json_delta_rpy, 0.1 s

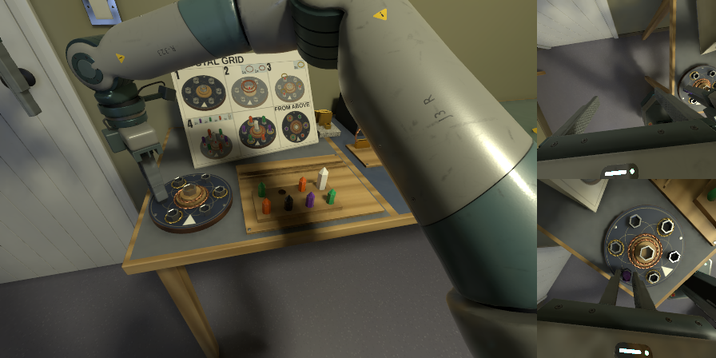R 559 146 40, 0 0 -100, -87 -50 0, 27. L 639 405 214, 0 0 -100, 0 -100 0, 128. Base. Head -12 38. Camera 140 -16 369, 77 -17 -62, -21 -98 0

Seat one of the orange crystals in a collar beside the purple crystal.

{"right": {"position": {"x": -0.4, "y": -0.8, "z": 4.7}}}
